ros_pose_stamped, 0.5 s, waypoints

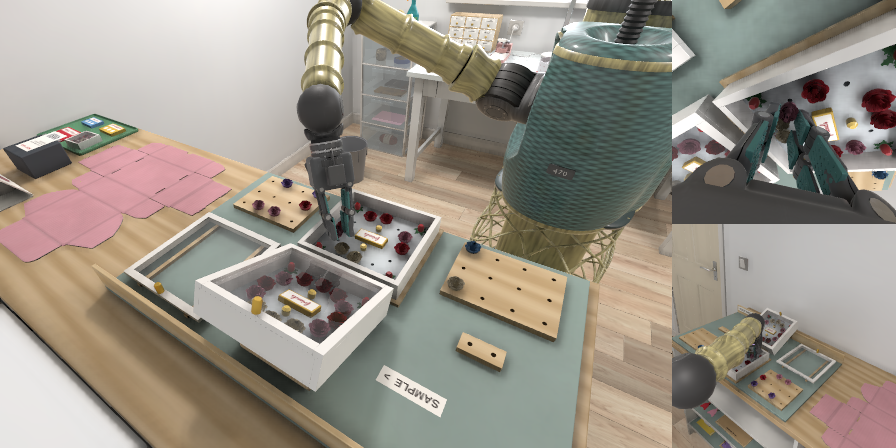R 736 -272 72, 22 35 -91, -86 52 -1, 22. Base. Camera 1130 94 528, -56 -53 -64, -67 74 -4
pose: {position: {x: 0.7355, y: -0.2722, z: 0.0719}, orientation: {x: -0.481, y: 0.851, z: 0.102, w: 0.186}}
gripper: {position: 0.0215}
base: {forward: 0.0000, left: 0.0000, turn_left: 0.000}

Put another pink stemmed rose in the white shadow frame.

pose: {position: {x: 0.7355, y: -0.2724, z: 0.0637}, orientation: {x: -0.481, y: 0.851, z: 0.102, w: 0.186}}
gripper: {position: 0.0197}
